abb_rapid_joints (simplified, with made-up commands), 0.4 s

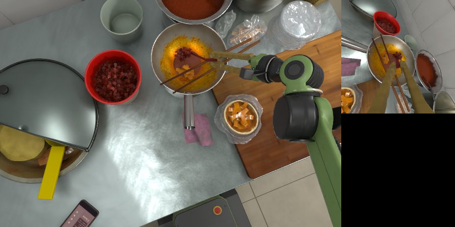R joints 25 23 121 45 69 52, 828 -173 1067, 59 46 -67, 78 -10 62, 8. Torso joints 199. Camera 622 60 1841, 14 -7 -99, -37 -93 1
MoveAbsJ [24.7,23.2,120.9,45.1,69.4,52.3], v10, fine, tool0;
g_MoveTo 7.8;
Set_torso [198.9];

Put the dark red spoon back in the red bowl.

MoveAbsJ [24.8,23.3,121.1,45.5,69.7,7.9], v10, fine, tool0;
g_MoveTo 0.0;
